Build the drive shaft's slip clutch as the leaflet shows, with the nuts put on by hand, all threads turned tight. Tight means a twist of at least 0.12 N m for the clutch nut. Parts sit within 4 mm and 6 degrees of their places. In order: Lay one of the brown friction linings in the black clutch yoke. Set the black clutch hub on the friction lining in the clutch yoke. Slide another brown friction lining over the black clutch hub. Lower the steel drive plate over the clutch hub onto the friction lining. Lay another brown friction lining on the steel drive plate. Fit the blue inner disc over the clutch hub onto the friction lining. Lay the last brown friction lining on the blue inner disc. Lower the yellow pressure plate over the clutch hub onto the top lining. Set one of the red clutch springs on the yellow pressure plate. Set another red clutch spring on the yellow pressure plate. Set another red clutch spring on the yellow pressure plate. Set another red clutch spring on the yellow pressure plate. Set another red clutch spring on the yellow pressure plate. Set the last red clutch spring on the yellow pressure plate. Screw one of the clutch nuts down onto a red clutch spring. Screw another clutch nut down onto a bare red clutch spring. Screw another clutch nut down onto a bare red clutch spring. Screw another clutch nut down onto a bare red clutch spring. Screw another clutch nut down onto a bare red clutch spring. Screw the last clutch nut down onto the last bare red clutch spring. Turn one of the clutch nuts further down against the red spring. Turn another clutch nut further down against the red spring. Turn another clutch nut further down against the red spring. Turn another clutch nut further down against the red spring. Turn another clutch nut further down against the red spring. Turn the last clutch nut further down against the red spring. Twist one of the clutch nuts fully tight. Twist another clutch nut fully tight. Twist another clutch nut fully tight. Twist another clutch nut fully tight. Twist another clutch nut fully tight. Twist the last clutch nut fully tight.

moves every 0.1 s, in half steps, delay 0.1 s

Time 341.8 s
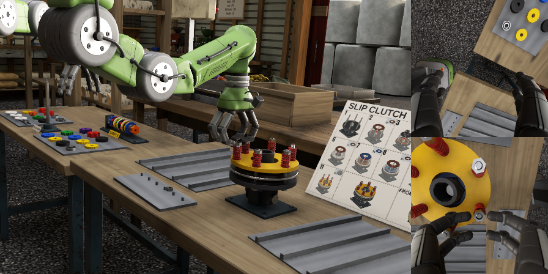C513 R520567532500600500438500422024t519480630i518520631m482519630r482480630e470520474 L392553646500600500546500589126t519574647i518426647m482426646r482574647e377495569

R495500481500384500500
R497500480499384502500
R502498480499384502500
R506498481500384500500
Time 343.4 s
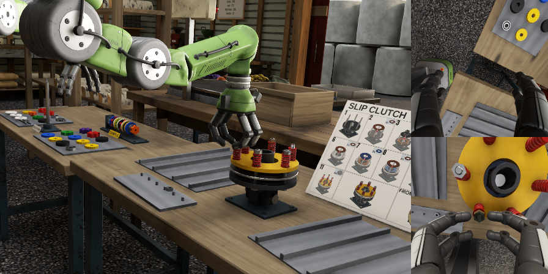C513 R520567526500600500574500432024t519480630i518520631m482519630r482480630e468514470 L392553646500600500546500589126t519574647i518426647m482426646r482574647e377495569

hold
hold
R499500497500502500500t500506500i500495499m500496500r500505500
R498500499
R498498499500506500500i500495500m500495500r500505500
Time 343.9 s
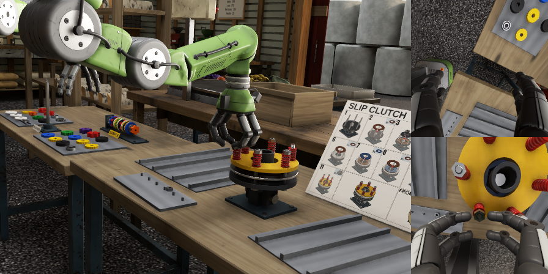C513 R520568526500600500573500432020t519483630i518518631m482518630r482482630e468514470 L392553646500600500546500589126t519574647i518426647m482426646r482574647e377495569

R498498499500518500500t500501499i500496498m500497498r500503498
R495500504500556500500t500505496i500489494m500490494r500510494
R492500509501594498500t500511493i500482489m500483490r500517490
R494498515501612498500m500485491r500515491
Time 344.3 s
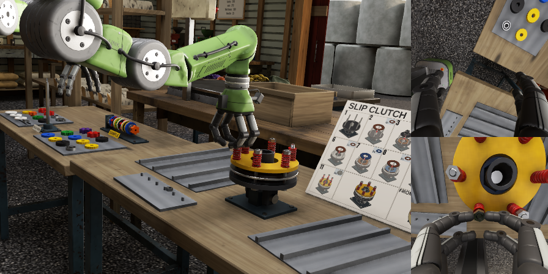C513 R519568527500600499550499413013t519486629i518514629m482510627r482490627e468516470 L392553646500600500546500589126t519574647i518426647m482426646r482574647e377495569

R496498516500614500500t500511495i500484492m500490496r500509496
R500496516502614501500t499509496i500487494m500495499r500505499
R505498515501614498500t499506497i500491496m500498501r500502500
R507498511501614498500t500504498i500493497m500501501r500500501
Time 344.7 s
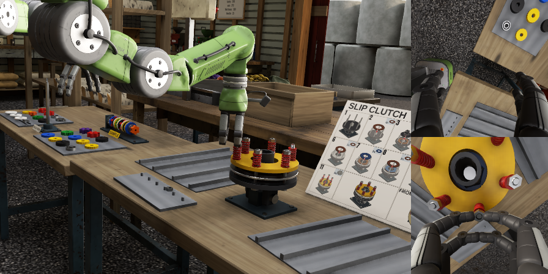C513 R519568531500600500468500405011t518486630i518514630m482506626r482494626e469520473 L392553646500600500546500589126t519574647i518426647m482426646r482574647e377495569

R510498510500616500500t500503499i500495498m500503502r500498502
R514500508500616500500t500503499i500497499m500504502r500497502
R514500503501614498500t500502499i500498499m500504502r500496502
R516498500501614498500r500496501
